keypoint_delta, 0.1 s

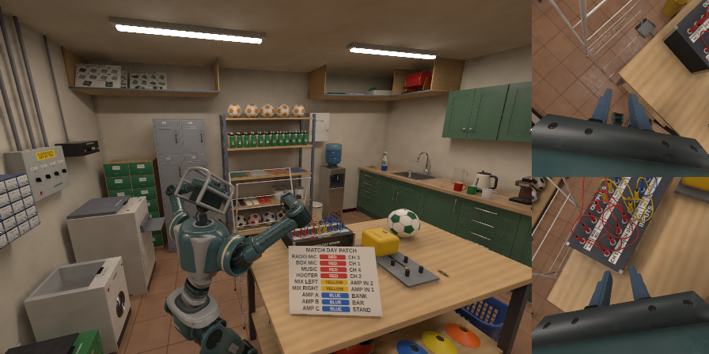R 176 585 1281, 30 84 45, 82 1 -57, 30. L -263 548 1423, 29 90 33, 76 -1 -65, 30. Base. Camera 862, 0 23 97, 100 1 0

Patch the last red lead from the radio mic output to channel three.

R472482460492507492492507492 L500500500501500499500500499 B500500500
